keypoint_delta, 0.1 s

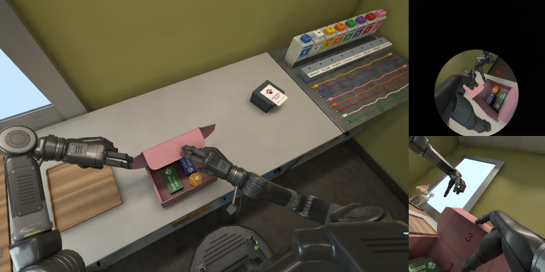R -16 684 289, -75 53 40, -47 -85 24, 96, tips 15 -13 123, 23 96 127, 6 106 125, -10 40 66, -21 39 60. L -243 596 235, 31 94 15, -95 31 2, 86, tips 15 4 124, 24 -98 125, 7 -97 125, -10 -40 66, -21 -39 59. Base. Camera 859, 3 87 49, 100 -4 0

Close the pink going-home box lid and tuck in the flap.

R494492508526513486510539497t500500500i499498500m500500500r500500500l500500500 L493496518503501506509494496t500500500i500500500m500500500r500500500l500500500 B500500500
